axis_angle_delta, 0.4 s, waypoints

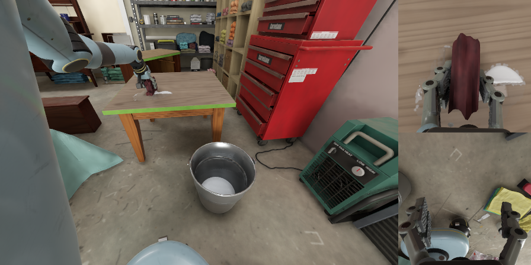R 622 -241 505, -4 0 -100, 0 -100 0, 104. L 501 837 496, 41 38 -83, 69 -73 0, 35. Head 46 39. Camera 154 62 785, 54 56 -63, 72 -69 0

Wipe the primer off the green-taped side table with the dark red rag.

right position: 0.0 0.0 0.0
left position: 3.2 -3.4 -0.3; rotation: 0.09 0.08 0.99 0.5; gripper: 2.7
head: -0.1 0.1
